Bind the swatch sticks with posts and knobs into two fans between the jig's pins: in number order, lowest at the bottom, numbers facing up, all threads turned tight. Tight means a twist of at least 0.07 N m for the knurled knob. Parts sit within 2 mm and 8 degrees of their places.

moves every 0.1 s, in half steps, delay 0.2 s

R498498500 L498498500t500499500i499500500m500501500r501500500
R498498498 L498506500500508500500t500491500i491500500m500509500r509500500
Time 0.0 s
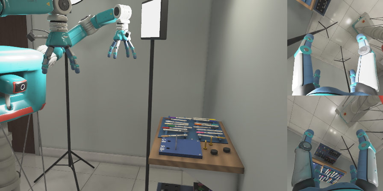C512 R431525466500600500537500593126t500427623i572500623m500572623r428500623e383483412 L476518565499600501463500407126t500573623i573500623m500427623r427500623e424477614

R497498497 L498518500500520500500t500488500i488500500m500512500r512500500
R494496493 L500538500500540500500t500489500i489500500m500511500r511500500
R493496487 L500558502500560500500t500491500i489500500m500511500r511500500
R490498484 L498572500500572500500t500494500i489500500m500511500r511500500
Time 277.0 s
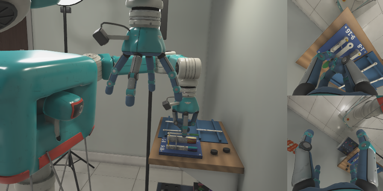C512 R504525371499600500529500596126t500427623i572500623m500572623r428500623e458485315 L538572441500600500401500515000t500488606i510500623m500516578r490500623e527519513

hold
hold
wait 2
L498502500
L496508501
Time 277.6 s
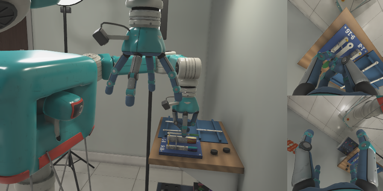C512 R504525371499600500529500596126t500427623i572500623m500572623r428500623e458485315 L538572441500600500401500516000t500489606i510500623m500516578r490500623e527519513

L496516501
L496522501
L496522499
L498518498
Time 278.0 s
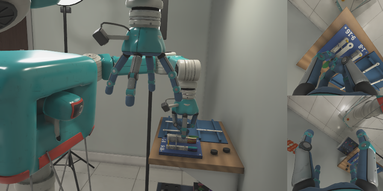C512 R504525371499600500529500596126t500427623i572500623m500572623r428500623e458485315 L538575442500600500401500516000t500488606i510500623m500516578r490500623e527521513

L498518500
L498520502
L498516500
L500512500
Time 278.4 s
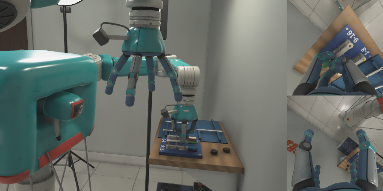C512 R504525371499600500529500596126t500427623i572500623m500572623r428500623e458485315 L538580441500600500401500516000t500488606i510500623m500516578r490500623e527523513

hold
hold
hold
hold
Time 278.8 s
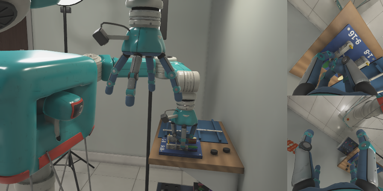C512 R504525371499600500529500596126t500427623i572500623m500572623r428500623e458485315 L538583441500600500401500516000t500488606i510500623m500516578r490500623e527524513

hold
Lt500497497i508500500r492500500
Li509500500r491500500
hold
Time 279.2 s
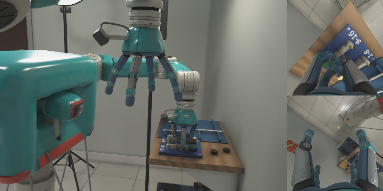C512 R504525371499600500529500596126t500427623i572500623m500572623r428500623e458485315 L538583441500600500401500516000t500488606i510500623m500516578r490500623e527524513

hold
Li499500501r501500501
Lr503500500
Li497500500r503500500
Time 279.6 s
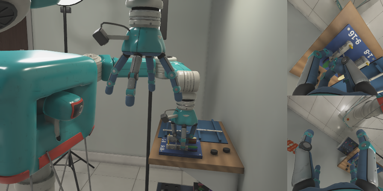C512 R504525371499600500529500596126t500427623i572500623m500572623r428500623e458485315 L538583441500600500401500516000t500488605i518500623m500516578r482500623e527524513

Lt500498499
Lr501500500
Lt500498499i499500500
Lt500498499
hold
L498496500t500497497
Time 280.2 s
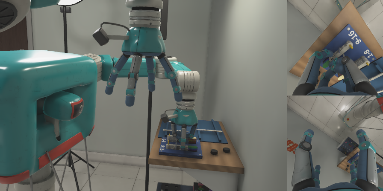C512 R504525371499600500529500596126t500427623i572500623m500572623r428500623e458485315 L538583441500600500401500516000t500489607i515500623m500516578r485500623e527524513

L498484500t500497496
L497472503
L498460517
L498456537500498500500t500497497
L499468572
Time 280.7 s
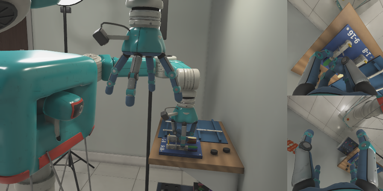C512 R504525371499600500529500596126t500427623i572500623m500572623r428500623e458485315 L538579442500600500401500516000t500488605i515500623m500516578r485500623e527522514

L500486602500496500500
L500496621t500498498
L500496623500496500500t500498499e442480599
L500502613e439478587
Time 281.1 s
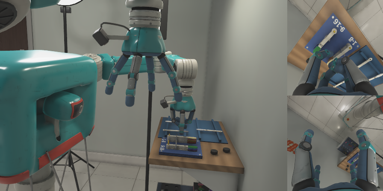C512 R504525371499600500529500596126t500427623i572500623m500572623r428500623e458485315 L538574459500600500401500513000t500488605i515500623m500516578r485500623e519518533

L500510594502498500500
L499518562502498500500t500498499
L500518527t500498499
L498510509
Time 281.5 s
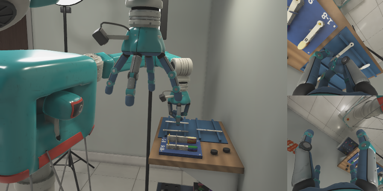C512 R504525371499600500529500596126t500427623i572500623m500572623r428500623e458485315 L538576481500600500401500511000t500488606i515500623m500516578r485500623e508515548

Lt500497497
Lt500497496
hold
hold
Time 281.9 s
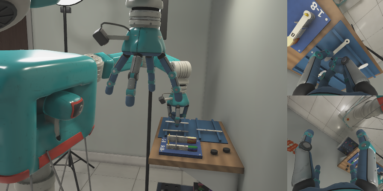C512 R504525371499600500529500596126t500427623i572500623m500572623r428500623e458485315 L538578483500600500401500511000t500488605i515500623m500516578r485500623e508516548

Lt500497497
L500498500
L500504500
L500514500t500498498
L498522500500498500500
L498526500t500498499
